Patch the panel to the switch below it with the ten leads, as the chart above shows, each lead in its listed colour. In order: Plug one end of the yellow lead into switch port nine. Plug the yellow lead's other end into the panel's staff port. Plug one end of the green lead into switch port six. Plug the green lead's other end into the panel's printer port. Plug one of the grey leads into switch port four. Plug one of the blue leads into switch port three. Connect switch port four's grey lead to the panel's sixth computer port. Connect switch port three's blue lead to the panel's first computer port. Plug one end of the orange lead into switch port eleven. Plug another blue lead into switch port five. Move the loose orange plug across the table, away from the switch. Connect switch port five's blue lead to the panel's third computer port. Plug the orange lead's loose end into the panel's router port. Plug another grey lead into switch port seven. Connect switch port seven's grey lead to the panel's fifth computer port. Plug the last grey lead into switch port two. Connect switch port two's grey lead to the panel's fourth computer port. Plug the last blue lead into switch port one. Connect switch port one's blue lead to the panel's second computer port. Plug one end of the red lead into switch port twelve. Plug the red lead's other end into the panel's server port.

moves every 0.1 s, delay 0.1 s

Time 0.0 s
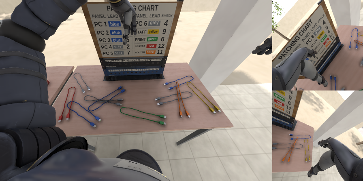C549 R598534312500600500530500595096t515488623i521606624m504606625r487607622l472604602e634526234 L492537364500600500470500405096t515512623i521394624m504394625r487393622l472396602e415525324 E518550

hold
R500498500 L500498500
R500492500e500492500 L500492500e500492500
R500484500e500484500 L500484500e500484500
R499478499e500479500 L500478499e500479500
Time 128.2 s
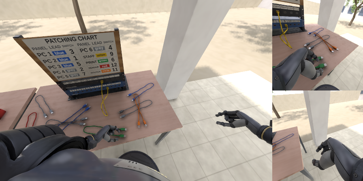C549 R611615301442577528543500590016t515525624i515569626m506543574r490540566l478539560e608610195 L471652288569572494492500400018t515476624i516430625m506456574r490460566l479461560e409594196 E518550

hold
hold
hold
L506508504
L513517506
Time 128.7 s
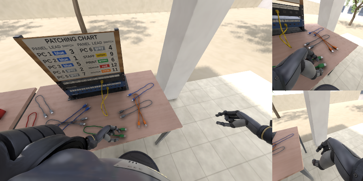C549 R611615301442577528543500590016t515525624i515569626m506543574r490540566l478539560e608610195 L472652289569572494492500400018t515476624i516430625m506456574r490460566l479461560e409594196 E518550

L511519504500499500500
L505516501
L501509500
hold
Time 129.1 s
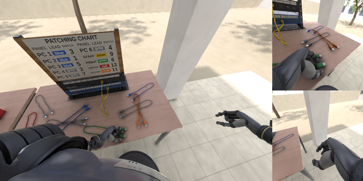C549 R611615301442577528543500590016t515525624i515569626m506543574r490540566l478539560e607610195 L476659290569572495493500400017t516476624i516431625m506456574r490460566l479461560e412600198 E518550

hold
Li499499501
Lt499496500i500503500
Lt500488498i501511498m500500497r500499498l501499498
Lt500480494i502519494r500500497
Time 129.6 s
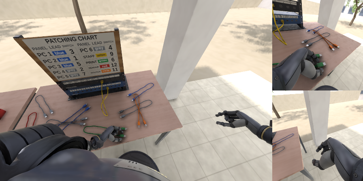C549 R611615301442577528543500590016t515525624i515569626m506543574r490540566l478539560e608610195 L475660290569572495493500400015t516474624i516432625m506456574r490460566l479461560e412600199 E518550

Lt500480494i502519494m500500497l501500497
Lt500487496i502511496m500500497r500500497l500500497
L500500500t500495499i501505499m500500497r500500497
Lt499497500i500503500m500500497r500500497l500500498
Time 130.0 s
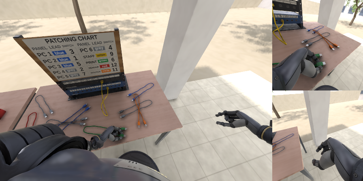C549 R611615301442577528543500590016t515525624i515569626m506543574r490540566l478539560e608610195 L475660290569572495493500400003t517466623i517440624m506456569r490460562l479461556e412600199 E518550

Li500504499m500500497r500500497l500499498
Lt499495499i500506498m500500497l500499498
Lt500493498i501508498m500500497r500499497l500499498
Lt500491497i501510497m500500497l500499498
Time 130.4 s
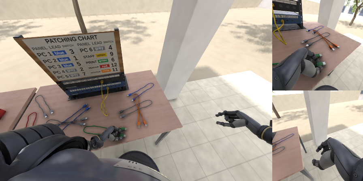C549 R611615301442577528543500590016t515525624i515569626m506543574r490540566l478539560e608610195 L476660290569572495493500400004t517466623i516439624m506456566r490460559l479460554e412600199 E518550

L500499500t500487496i502513496m500499498l500499498
L497489503t500485495i502515494r499499499
L493477508500499500500t501488496i502512496m500499499
L483471519500497500500t501494498i501506498r499499499e499500501
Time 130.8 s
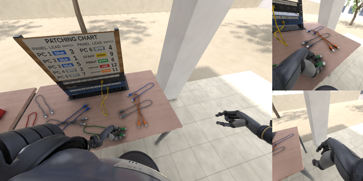C549 R611615301442577528543500590016t515525624i515569626m506543574r490540566l478539560e608610195 L475656291569572495493500400003t516466623i516440624m506455563r490459557l478458551e412600198 E518550

L474472529500494501500t501495499i501505499r500499499
L468477536500492501500t500495499r500498499
L465483539500490501500t500493498i501507498
L466488538500488501500
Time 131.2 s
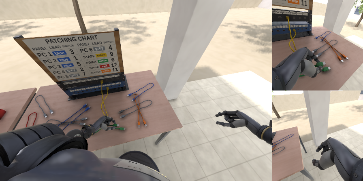C549 R611615301442577528543500590016t515525624i515569626m506543574r490540566l478539560e607610195 L463646304568573502503500400005t516467624i516440625m506455563r490457556l478458551e411602201 E518550

L468491534500487501500
L473493528500484501500
L478495523500482501500e513512504
L481496521500481501500t500491498i501510497e509509505
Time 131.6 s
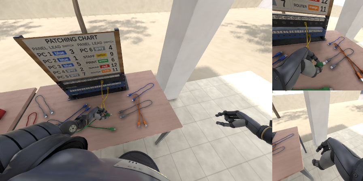C549 R611615301442577528543500590016t515525624i515569626m506543574r490540566l478539560e608610195 L449642319566574516524499403004t516466623i516440625m506455563r490457556l478458551e413608207 E518550

L481497521500481501500t500493498i501508498e510511507
L481497521500480501500t500492498e513513508
L481497521500480501500t500493498i501507498e513514511
L481497521500481501500t501491497i502510497e513515514
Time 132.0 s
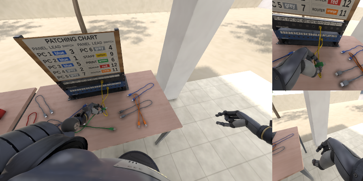C549 R611615301442577528543500590016t515525624i515569626m506543574r490540566l478539560e608610195 L440641329557575534551500414004t516466624i516440625m506455562r490457556l478458551e417613210 E518550

L482498521500481501500i501509497e513516517
L485498518500481501500t500492498e515515517
L488499515499480501500t500493498i501507497e516514516
L490499513499480500500e515513516
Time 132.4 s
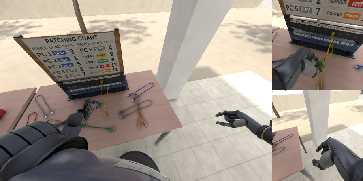C549 R611615301442577528543500590016t515525624i515569626m506543574r490540566l478539560e608610195 L432640337545575548574500432004t516467624i516440625m506455562r490457556l478458551e422619217 E518550

L491499513500481500500i501507498e512512518
L490500513500481501500e509511521
L490500514499481501500e506510524
L491500514499481500500e503509527
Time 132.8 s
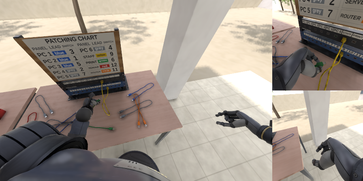C549 R611615301442577528543500590016t515525624i515569626m506543574r490540566l478539560e608610195 L427640344528576559590500457004t516466624i516440625m506455563r490457556l478458551e427624225 E518550

L491500514500481500500e500508529
L491500514500481501500e498507531
L491501515499480501500e496505535
L492501515499480500500e495503537
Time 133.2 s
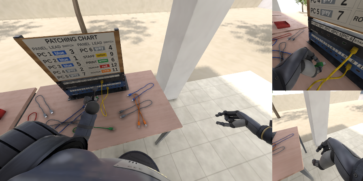C549 R611615301442577528543500590016t515525624i515569626m506543574r490540566l478539560e608610195 L423640350510576564599500485004t516466624i516440625m506455563r490457556l478458551e427628238 E518550

L492502515500481500500e504504536
L492503516500481500500e516506534
L493503516499482500500
L492505520499487500500
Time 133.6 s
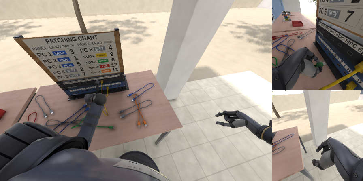C549 R611615301442577528543500590016t515525624i515569626m506543574r490540566l478539560e608610195 L418641357491576564599500514004t516466624i516440625m506455563r490457556l478458551e429630253 E518550

L491508523499492500500t501493498
L493506519
L496502512500499500500
L498500507
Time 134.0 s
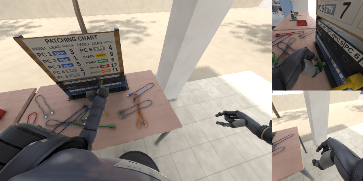C549 R611615301442577528543500590016t515525624i515569626m506543574r490540566l478539560e608610195 L415643365484577562597500525004t516466624i516440625m506455563r490457556l478458551e434630264 E518550

L499499504
hold
hold
hold
L500499501
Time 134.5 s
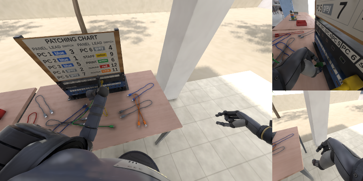C549 R611615301442577528543500590016t515525624i515569626m506543574r490540566l478539560e608610195 L414643367484577562597500525004t516466624i516440625m506455563r490457556l478458551e435630267 E518550

L501498503
L501498504
L500499503
L499500503
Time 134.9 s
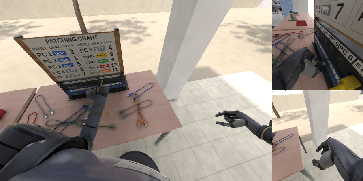C549 R611615301442577528543500590016t515525624i515569626m506543574r490540566l478539560e608610195 L414643368484577562597500525004t516466624i516440625m506455563r490457556l478458551e435630268 E518550

L499500504
L499500505
L499500506
L499500507t502492498i501509497
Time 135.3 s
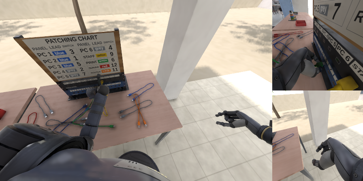C549 R611615301442577528543500590016t515525624i515569626m506543574r490540566l478539560e608610195 L414643370484577562597500525004t515466623i516440625m506455563r490457556l478458551e435629269 E518550

L499500508t503490497i502511496
Lt503488496i502513495
Lt504485496i503515495
Lt504483495i503517494
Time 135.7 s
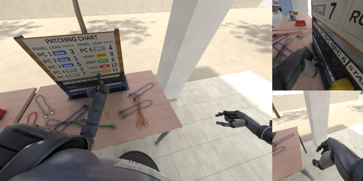C549 R611615301442577528543500590016t515525624i515569626m506543574r490540566l478539560e608610195 L414643371484577562597500525004t515466623i516440624m506455563r490457556l478458551e435629271 E518550

Lt504482494i503519493
hold
hold
L501501504500500503500t505482493
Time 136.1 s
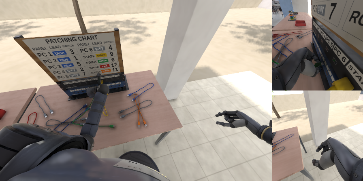C549 R611615301442577528543500590016t515525624i515569626m506543574r490540566l478539560e607610195 L414642371484577562597500525003t515465624i516440625m506455562r490457556l478458551e435629271 E518550

L501501505500500504500
L500500505501500498500e497499503
L498501505502501492500
L498500505501501496500
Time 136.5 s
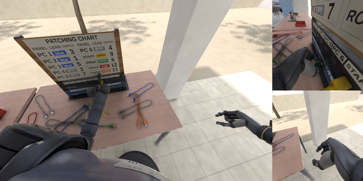C549 R611615301442577528543500590016t515525624i515569626m506543574r490540566l478539560e607610195 L414642372484577562597500525003t515465623i516440625m506455562r490457556l478458551e435629272 E518550

L500501505500500502500
hold
L500501505500500501500
hold
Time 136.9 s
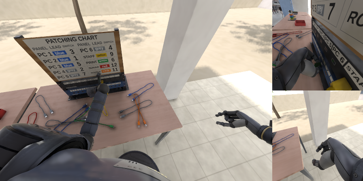C549 R611615301442576528543500590016t515525624i515569626m506543574r490540566l478539560e607610196 L413642373484577562597500525003t515465623i516440625m506455562r490457556l478458551e434629273 E518550

hold
L500501503t503491498i502510497
L500501501t500499500i500501500
Lt500501500i500499500
L501502500t500501500i500499500
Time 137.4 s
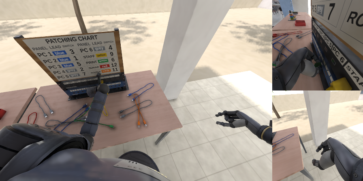C549 R611615301442577528543500590016t515525624i515569626m506543574r490540566l478539560e607610195 L414642372484577562597500525004t515466624i516439625m506455562r490457556l478458551e434629272 E518550

L503503489501500500500
L504504479
L503503483501500500500
hold
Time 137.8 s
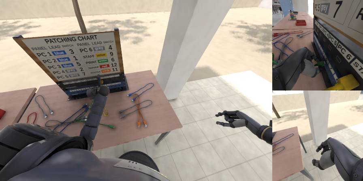C549 R611615301442577528543500590016t515525624i515569626m506543574r490540566l478539560e608610195 L415643367484576563597500525006t515467624i516437625m506455563r490457556l478458551e435630267 E518550

Lt500502500m500501504r500502504l500501502
Li500499500r500501503l501502505
Lt500503500m500501508r500502507l500501504
Lm500500505r500500504
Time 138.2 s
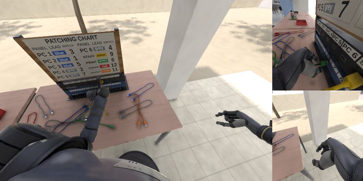C549 R611615301442577528543500590016t515525624i515569626m506543574r490540566l478539560e608610195 L415644366484576563597500525007t515468624i516438625m506456565r490458558l478460553e435630265 E518550

Lr500500504l500500502
L499500500m500500502r500500502
L499500500i499500500m500500502r500500502
Lm500500502r500500502l500500502
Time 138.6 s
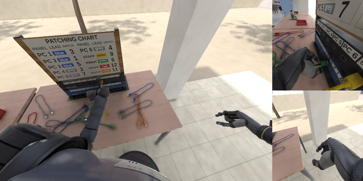C549 R611615301442577528543500590016t515525624i515569626m506543574r490540566l478539560e608610195 L415644366484576563597500525009t515470624i516437625m506456570r490459563l478460557e435630266 E518550

Lm500500502r500500502
Lt500500501m500500502r500501501
Lt500497500i500504500m500500502r500501501l501501501
L499500500t500496500
Lt500495500i500505500
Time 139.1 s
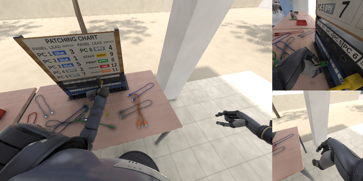C549 R611615301442577528543500590016t515525624i515569626m506543574r490540566l478539560e608610195 L415644366484576563597500525007t515469624i515438625m506457574r490460566l478461559e435630266 E518550

L499500500i501505500
Lt500497500i501505500
Lt500496500i501505500
Lt500501500i500506500
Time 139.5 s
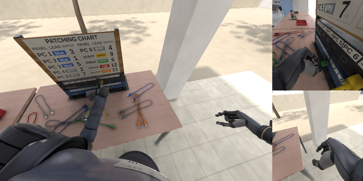C549 R611615301442577528543500590016t515525624i515569626m506543574r490540566l478539560e608610195 L414644366484576563597500525000t515465624i516443626m506457574r490460566l479461559e435630266 E518550

Li500506499
L500500503t501491497i501510496m500500499r500500499
L500500506t502480493i503517492m500500497r500500497l500500498
L500499509t504472489i505525487l501500497
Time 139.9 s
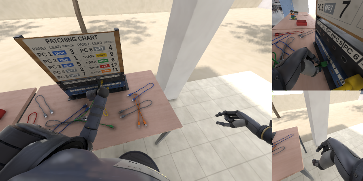C549 R611615301442577528543500590016t515525624i515569626m506543574r490540566l478539560e608610195 L414644366484576563597500525000t514465624i516446626m506457574r490460566l479461559e435630266 E518550

L501498513m500500497r500500497
L501498516501501500500m500500497r500500497l501499497
L502499518m500500497r500500497
L501499516t505476490m500500497r500500497l500500498
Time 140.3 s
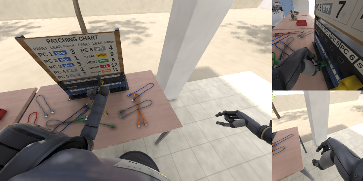C549 R611615302442576528543500590016t515525624i515569626m506543574r490540566l478539560e607610196 L414644369483576562597500526000t513461623i516445626m506457570r490460562l479460555e435630270 E518550

Lm500500497r500500497l500500498
R500501504
Lm500500497r500499497l500499498
hold
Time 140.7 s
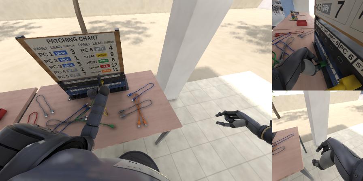C549 R611615302442576528543500590016t515525624i515569626m506543574r490540566l478539560e607610197 L415643370483577562597500526000t513461623i516445626m506456566r490460559l479460553e436630271 E518550

L500500510t504480491i504523489r500499499e495499502
L499500502t503493497i502509495m500500502r500500503l500500502
R499501504 L499498496t502509500i500492499m500500505r499498505l500501506
L501495495t501514501i499486500m500501506r500501507l500501505
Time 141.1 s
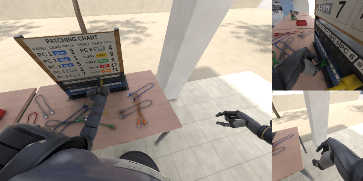C549 R611615301442577528543500590016t515525624i515569626m506543574r490540566l478539560e608610195 L414643368484576563597500525000t515462623i517444625m507456566r490459559l478460553e435630268 E518550

L502490491501503500500t500515501i498485500m500502505l500501502
R500500499 L502488486500508500500t500509501i499491501m500501504r500502503l500500502
R499500500 L501488485500513500500t500503500i499498500r500500502
L501490486501516500500e475496473
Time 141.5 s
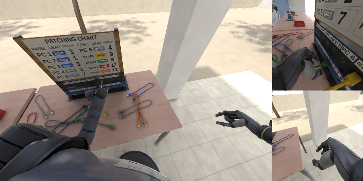C549 R611615301442577528543500590016t515525624i515569626m506543574r490540566l478539560e607610195 L415639363489576565599500517018t515476624i515429625m507458572r490460565l478461558e432630263 E518550

L502492487501518500500m500499501l501500501
L503493487500519500500i500501500
R501500499 L504493487500519500500
L505494487501520500500m500499501
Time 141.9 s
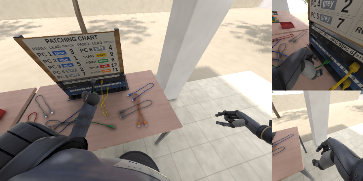C549 R611615301442577528543500590016t515525624i515569626m506543574r490540566l478539560e608610195 L417636357507575566599500490018t515476624i515430625m507457573r490460566l479461559e422628251 E518550

L504496487501520500500e468482472
L504498486501519500500e467479474
L504499487500519500500e469477475
L505499487500519499500e471475477
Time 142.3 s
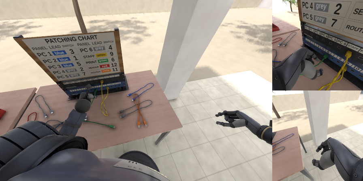C549 R611615301442577528543500590016t515525624i515569626m506543574r490540566l478539560e608610195 L420634351526574562592500461018t515476624i515430625m507457574r490460566l479461559e409620239 E518550

L505499487501519499500e471472479
L505500487501519500500e470469482
L505501488500519500500
L505501488500519500500
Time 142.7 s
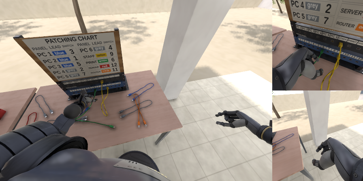C549 R611615301442577528543500590016t515525624i515569626m506543574r490540566l478539560e608610195 L423634346543574552577500436018t515476624i515430625m507457574r490460566l479461559e396608229 E518550

L505502488500519499500
L506502488500519499500
L507502489501519500500
L506503489501518500500
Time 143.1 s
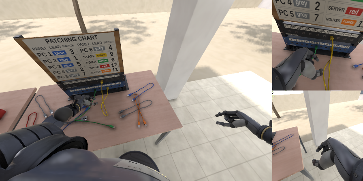C549 R611615301442577528543500590016t515525624i515569626m506543574r490540566l478539560e608610195 L427635340556574538556500417018t515476624i515430625m507457574r490460566l479461559e383592227 E518550

L507503489500518499500
L507503489500518499500e478458521
L506503490500517499500e487473515
L504503492500515500500e495489508
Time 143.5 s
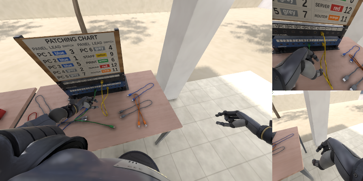C549 R611615301442577528543500590016t515525624i515569626m506543574r490540566l478539560e608610195 L430636334565573521531500405018t515476624i515430625m507457574r490460566l479461559e373574233 E518550

L504502493500513500500e498496505
L505502492500513500500e499499503
L506503492500515500500e503509499
L507502491500517499500e509523493
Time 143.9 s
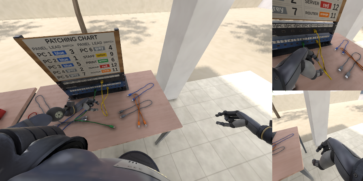C549 R611615301442577528543500590016t515525624i515569626m506543574r490540566l478539560e608610195 L432637330568573507511500401018t515476624i515430625m507457574r490460566l479461559e371571236 E518550

L508502490500518499500e514533490
L509503488500519499500e515533494
L511504486500518499500e510522500
L513505482500515500500
